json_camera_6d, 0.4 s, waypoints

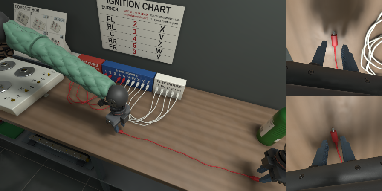R 480 323 599, -7 72 69, -32 63 -70, 28. L -115 152 719, -7 72 69, 59 -53 61, 33. Base. Camera 663, 7 -72 -69
{"right": {"position": [0.480, 0.323, 0.599], "rotation": [0.944, 0.273, -0.186, -0.322, 0.635, -0.702], "gripper": 0.028}, "left": {"position": [-0.115, 0.152, 0.719], "rotation": [-0.804, -0.449, 0.390, 0.591, -0.530, 0.608], "gripper": 0.033}, "base": [0.000, 0.000, 0.000]}

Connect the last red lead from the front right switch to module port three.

{"right": {"position": [0.476, 0.349, 0.623], "rotation": [0.945, 0.268, -0.190, -0.321, 0.636, -0.701], "gripper": 0.028}, "left": {"position": [-0.119, 0.178, 0.745], "rotation": [-0.856, -0.397, 0.331, 0.513, -0.565, 0.647], "gripper": 0.028}, "base": [0.000, 0.000, 0.000]}
